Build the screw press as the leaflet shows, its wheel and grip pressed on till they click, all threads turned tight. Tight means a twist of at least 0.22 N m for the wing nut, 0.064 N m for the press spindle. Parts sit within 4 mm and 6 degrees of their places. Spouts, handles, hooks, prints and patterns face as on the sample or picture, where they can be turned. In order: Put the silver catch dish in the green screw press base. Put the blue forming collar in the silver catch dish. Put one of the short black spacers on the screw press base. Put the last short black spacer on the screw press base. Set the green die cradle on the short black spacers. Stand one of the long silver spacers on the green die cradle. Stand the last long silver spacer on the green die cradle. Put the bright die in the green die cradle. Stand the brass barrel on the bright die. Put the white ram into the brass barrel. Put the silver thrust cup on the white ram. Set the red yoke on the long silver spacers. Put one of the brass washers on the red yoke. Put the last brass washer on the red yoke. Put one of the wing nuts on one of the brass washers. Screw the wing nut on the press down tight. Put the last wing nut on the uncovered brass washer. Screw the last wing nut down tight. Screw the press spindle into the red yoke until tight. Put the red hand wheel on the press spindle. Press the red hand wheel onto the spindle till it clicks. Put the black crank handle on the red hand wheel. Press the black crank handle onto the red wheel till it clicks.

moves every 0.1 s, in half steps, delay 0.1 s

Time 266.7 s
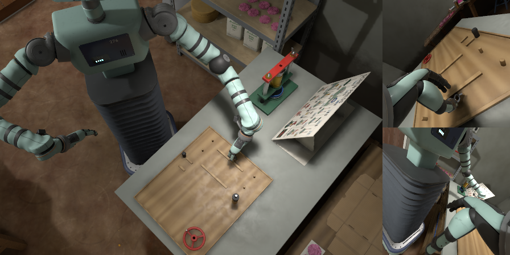C563 R373791383492596526586493551080t513490603i518589604m503590605e294744391 L528850386500600500559500581028t513481604i518440605m503440605e512784464

L500522502t501496499i500503499m500503499
L500512502t500501500i499500500m500502500
L500504504t500496500i500503500m500501500
L503498508t500493499i500505499m500501499
L507498511t501489498i500507499m500503499
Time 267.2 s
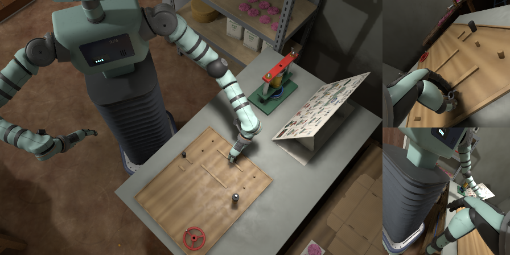C563 R373791383492596526586493551080t513490603i518589604m503590605e294744391 L528855386500600500559500581024t513479604i517442605m503442605e510785461

L507498511t500503500i500498500m500500501
L505496510t500506501m500499501
L503496508i500494501
L502500504i500497501
L498504502
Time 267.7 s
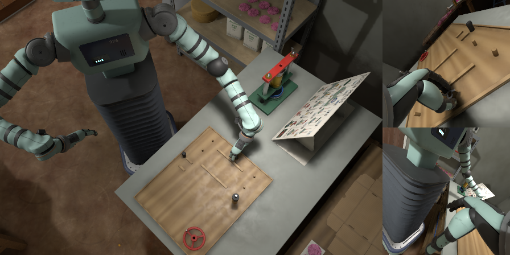C563 R373791383492596526586493551080t513490603i518589604m503590605e294744391 L530855388500600500559499581023t513478604i517443605m503442605e510785463

L496506500
L498504500i500501500
hold
hold
Lt500498500i500504500m500503500
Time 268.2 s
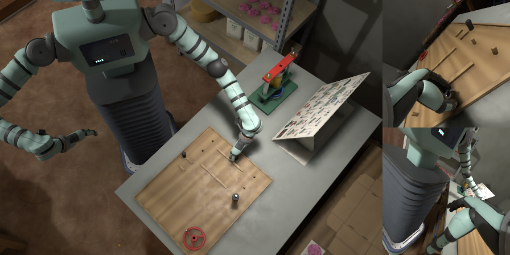C563 R373791383492596526586493551080t513490603i518589604m503590605e294744391 L530857388500600500559499581025t513479604i517442606m503442605e509785461

Lt500496500i500506500m500505500
Li500506500m500505500
Lt500496501i500506500m500505500
Li500506500m500505500
Lt500501500i500503500m500505500
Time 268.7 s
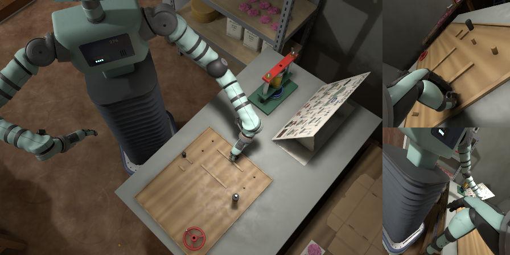C563 R373791383492596526586493551080t513490603i518589604m503590605e294744391 L530857388500600500559499581015t513476605i518449606m503448606e509785461

L498498502t500496499i500503499m500501500
Lt501491497i500505498m500501499
Lt501485496i500507497m500502498
hold
Li499508497m500505498
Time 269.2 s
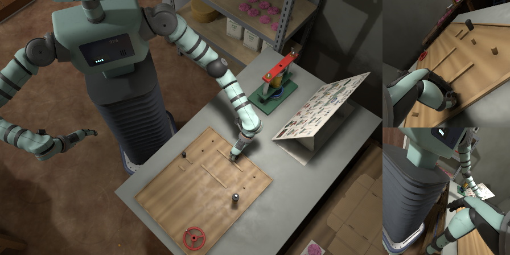C563 R373791383492596526586493551080t513490603i518589604m503590605e294744391 L529857388500600501559499581012t513474604i518451605m503448605e509785461

hold
hold
Lm501505498
L500496502
L500490502
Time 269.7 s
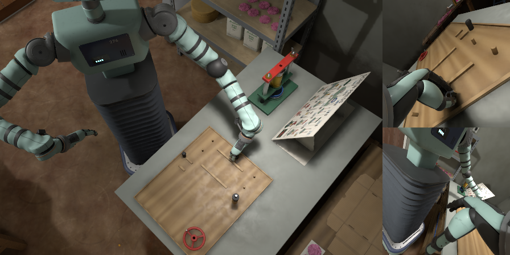C563 R373791383492596526586493551080t513490603i518589604m503590605e294744391 L530857388500600501559499581012t513474604i518451605m503449605e509785461

L500482502
L501468506
L505452512
L517434530
L530426549498498502500
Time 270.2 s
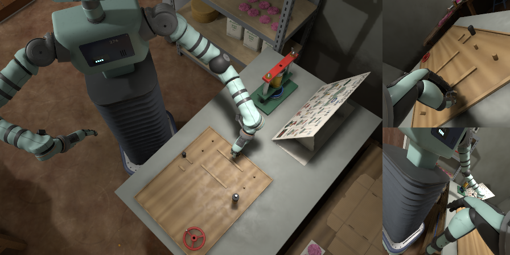C563 R373791382492596526586493551080t513490603i518589604m503590605e294744391 L532847391501600501559499581012t513474604i518451605m503449605e514783469

L537422559
L537420563500498500500
L533416563
L527414563
L523414562500498502500
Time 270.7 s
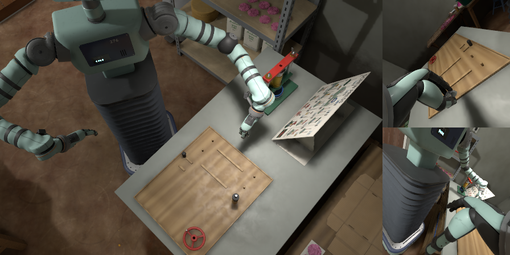C563 R373791383492596526586493551080t513490603i518589604m503590605e294744391 L540828406501600500558500582012t513474604i518451605m503449605e521775485

L521414562
L519412562
L519410564502498500500e509444557
L518414566
L522418568500498502500
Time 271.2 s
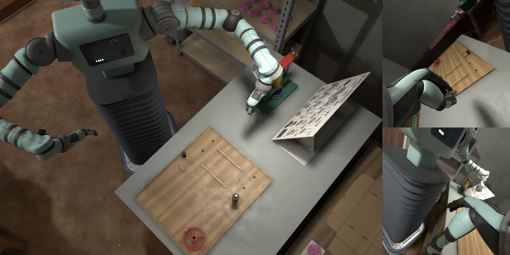C563 R373791383492596526586493551080t513490603i518589604m503590605e294744391 L546804423501600500556499583012t513474604i518451605m503449605e526759503

L528424573500498502500
L535432577
L545448580502498500500
L551462583502496500500
L555478585
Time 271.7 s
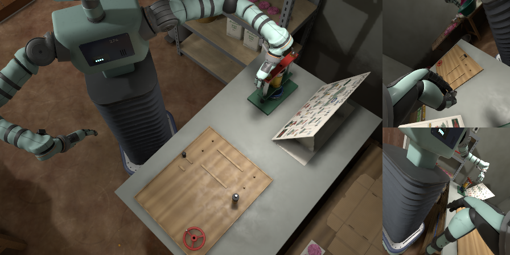C563 R373791383492596526586493551080t513490603i518589604m503590605e294744391 L555787443500600500555500584012t513474604i518451605m503449605e525747516

L555492581500498500500
L545512564
L530526547
L516524527502498498500
L505518510
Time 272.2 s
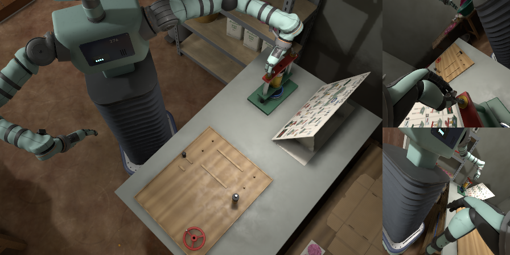C563 R373791383492596526586493551080t513490603i518589604m503590605e294744391 L567790460500600500554500584012t513474604i518451605m503449605e523746520

L500508504
hold
L498496502
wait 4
L496496502
hold
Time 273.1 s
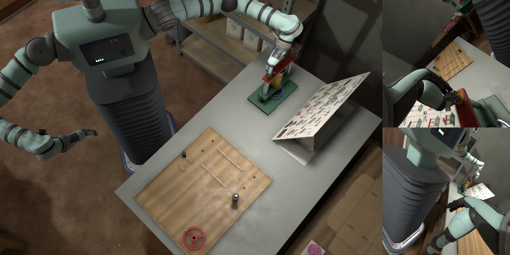C563 R373791383492596526586493551080t513490603i518589604m503590605e294744391 L568792460501600501553499585012t513474604i518451605m503449605e523748520

hold
Lt500488496
hold
L496498500
L492500499
L492502499
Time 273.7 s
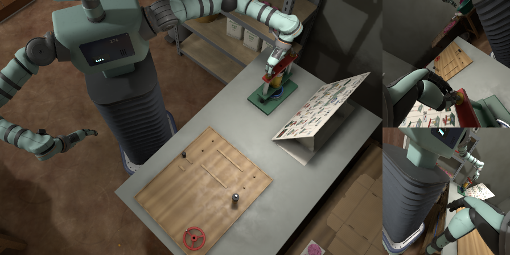C563 R373791383492596526586493551080t513490603i518589604m503590605e294744391 L567792460501600501553499585012t513474604i518451605m503448605e523748520

L496502502
L498502502
L498502502
L498504502
L498504502
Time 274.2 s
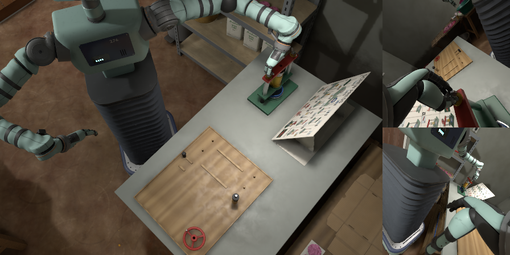C563 R373791383492596526586493551080t513490603i518589604m503590605e294744391 L567794460501600501553499585012t513474604i518451605m503448605e523749520

L498502502
hold
hold
hold
L498502502
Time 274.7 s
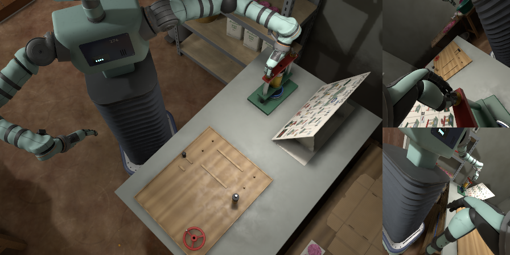C563 R373791383492596526586493551080t513490603i518589604m503590605e294744391 L567795460501600501553499585012t513474604i518451605m503448605e522750520

L498508502
L498508502
L498506502
hold
L498498502
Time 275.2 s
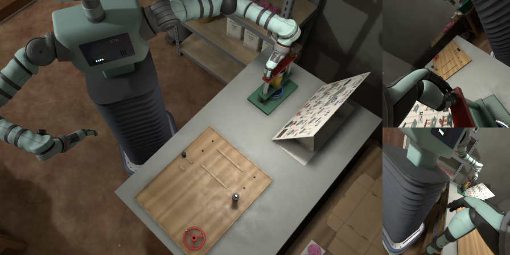C563 R373791383492596526586493551080t513490603i518589604m503590605e294744391 L567798460501600501553499585012t513474604i518451605m503448605e522751519

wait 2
L498494504t500494499i500504499m500503499
L496490504498500502500t500501500i500501500m500501500
Li500499500m500499500
Lt500501500i500498500m500499500
Lt500502500i500498500m500498500
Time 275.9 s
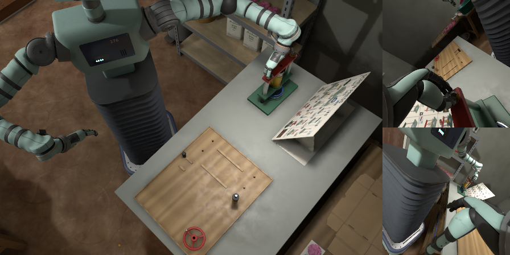C563 R373791383492596526586493551080t513490603i518589604m503590605e294744391 L567797460500600500553500585015t512476604i518449606m503446606e522751520

Lt500503500i500497500m500498500
L504494496500496498500t500508500i500490500m501491499
L513496489500492498500t500513500i500485500m501487499
L518498473500486500500i500486500m500488499
L516496459500482500500
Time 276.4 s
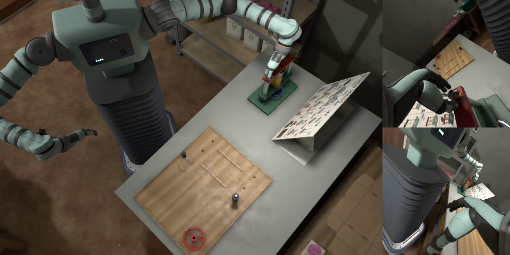C563 R373791383492596525586493551080t513490603i518589604m503590605e294744391 L569797458500600500549500587035t512485605i518438606m504436605e523751518

L502496456500482500500m500497500
L486496457500482500500i500498500
L469496467498482500500t501501500
L459496482498482500500
L460496503500482500500
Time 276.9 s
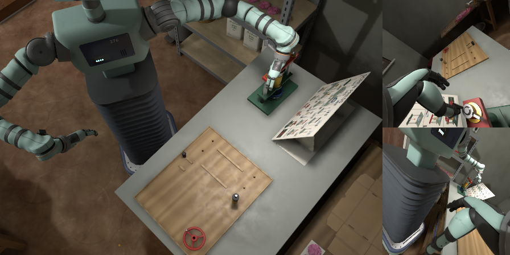C563 R373791383492596526586493551080t513490603i518589604m503590605e294744391 L566797448500600500534500594048t511492604i518431606m504431605e524752516

L464496519500482500500t502497500
L477496534498482500500t504497500
L492496541498482500500
L510498541500482500500t504501500
L527500536500482500500
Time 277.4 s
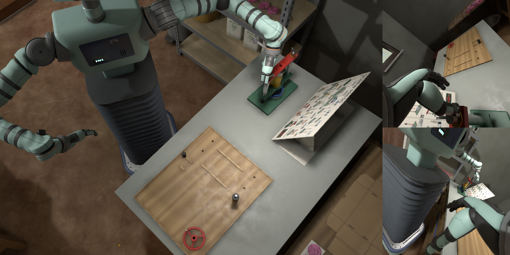C563 R373791383492596526586493551080t513490603i518589604m503590605e294744391 L561797454500600500517500599043t513487604i518431606m504431605e517753527

L540500522500482500500t501503501
L548498504500482500500t500504501
L544496484500482500500t498504501
L533498469500482500500t497503500
L515498461500484498500t495501500
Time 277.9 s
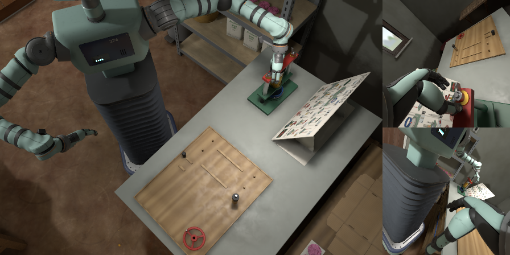C563 R373791383492596525586493551080t513490603i518589604m503590605e294744391 L573797454499600500498500600048t517493605i518431606m504431605e519752524

L497496460500482498500t495499499
L481494466498482498500t496497499
L468496477498482500500t498495499
L460496495500482500500t500493500
L461496513500482500500t503494500
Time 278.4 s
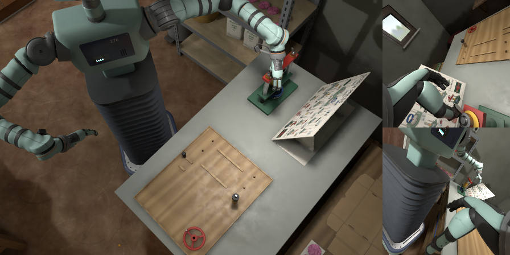C563 R373791383492596526586493551080t513490603i518589604m503590605e294744391 L568798447500600500481500598048t508492604i518431606m504431605e519750526

R496498502 L470496527500482500500t505495500
L480496540500482500500t507498501
L500498546500482500500t506501501
L518498544500482500500t504503501
L533498533500482500500t501504500
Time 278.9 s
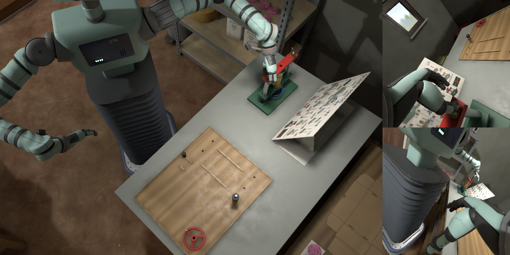C563 R373791383493596526586493551080t513490603i518589604m503590605e294744391 L565797455500600500466500594041t514485604i518431606m504431605e514749533

L545500518500482500500t499504500
L545500496500482500500t497505500
L540498479500482500500t496504500
L525496468500482498500t496502500
L509496461498482498500t496499500
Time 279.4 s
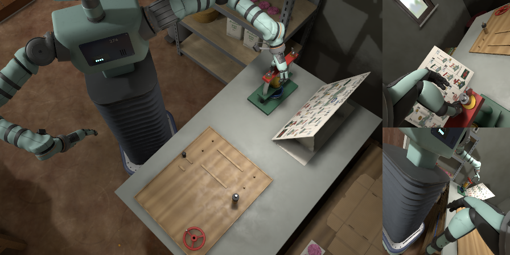C563 R373791383492596525586493551080t513490603i518589604m503590605e294744391 L576798456499600500450499587050t515494605i518431606m504431605e516748530

L489496463498482498500t497496500
L472496471500482500500t498494500
L463496489500482500500t501493500
L458496502500482500500t504495500
L462496521500482500500t506497500
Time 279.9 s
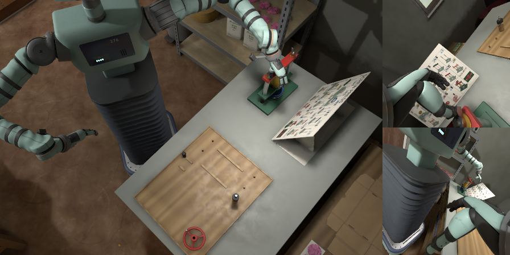C563 R373791383492596525586493551080t513490603i518589604m503590605e294744391 L572798449500600500436500577044t507488604i518431606m504431605e518744528

L471496538500482500500t507501501
L490498547500482500500t505503501
L508498549500482500500t503504501
L525498540500482500500t501504500
L538500527500482500500t499504500
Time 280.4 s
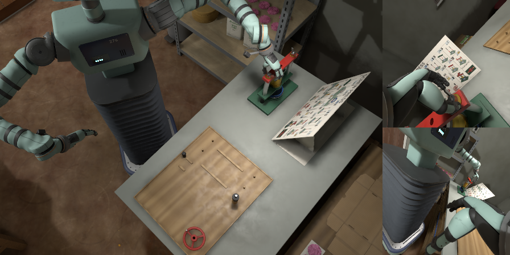C563 R373791383493596526586493551080t513490603i518589604m503590605e294744391 L570798459500600500423500563043t517488605i518431606m504431605e513745536

L543498508500482500500t497504500
L541498490500482500500t495502500
L530498477500482500500t494500499
L517496465500482498500t495497499
L499496464500482498500t497495500
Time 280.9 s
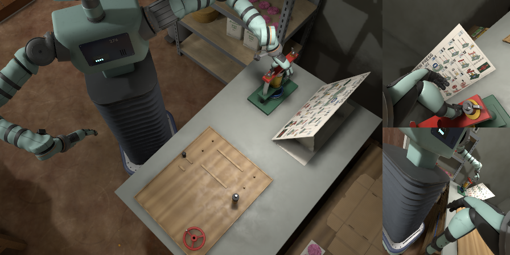C563 R373791383492596525586493551080t513490603i518589604m503590605e294744391 L579798456500600500413500549052t511496604i518431606m504431605e518744529

L483496468500482498500t500493500
L466496479500482500500t503494500
L456496494500482500500t505495500
L457496512500482500500t507499501e491496515
L461498529500482500500t507503501e484496525
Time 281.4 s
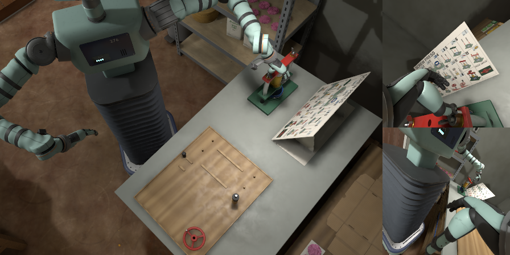C563 R373791383492596526586493551080t513490603i518589604m503590605e294745391 L572798453500600500406500534040t511484604i518431606m504431605e519743528

L476498542500482500500t505505501
L496496550500482500500t502505501
L514498547500482500500t499506500
L529500537500482500500t497505500
L538500519500482500500t495504500
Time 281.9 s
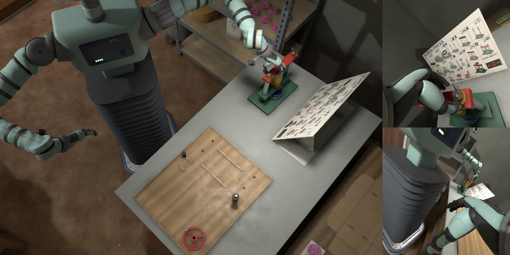C563 R373791383493596526586493551080t513490603i518589604m503590605e294744391 L571798463500600500402500518046t518490605i518431606m504431605e515743533

L542498502500482500500t495501500
L536498483500482500500t495498500
L525496470500482498500t496496500
L511496471500486498500t499494500
L500496478500490500500t501493500
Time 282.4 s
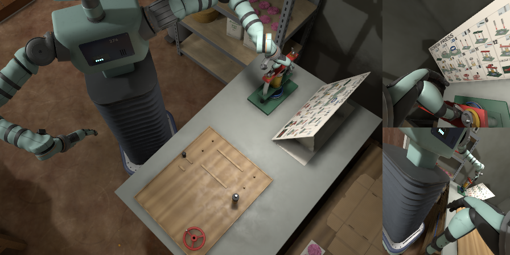C563 R373791383492596525586493551080t513490603i518589604m503590605e294744391 L580798460500600500400500501051t509495604i518431606m504431605e520742526

L497496488t503493500
Lt505494500
hold
Lt505498500
Lt505500500
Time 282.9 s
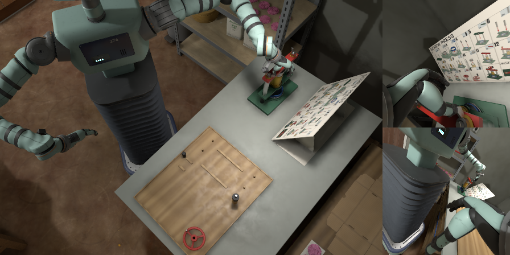C563 R373791383492596525586493551080t513490603i518589604m503590605e294744391 L580798458500600500400500498043t510487604i518431606m504431605e522741523

hold
Lt505502501
hold
Lt504503501
Lt503502500
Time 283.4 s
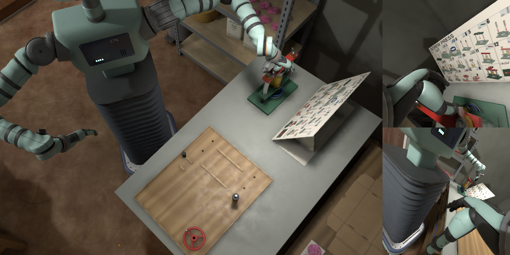C563 R373791383492596525586493551080t513490603i518589604m503590605e294744391 L580798458500600500400500498044t514488605i518431606m504431605e522741523

Lt502502500
Lt501502500
hold
L498494500t500498500i500503500m500503500
L496486500t499496500i500508500m500508500
